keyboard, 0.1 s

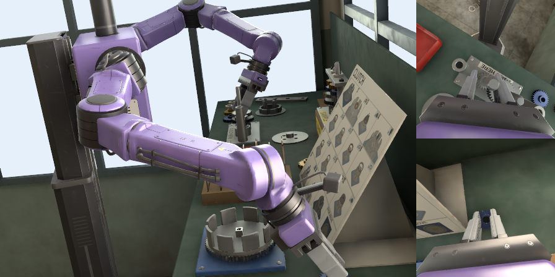R 144 486 760, 53 85 -4, -8 0 -100, 23. L 43 428 1597, -51 85 -15, -29 0 96, 38. Base. Camera 1341, -4 30 95, 99 13 0

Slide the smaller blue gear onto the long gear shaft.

R> r24 x23 L> d1 r22 s1 q1
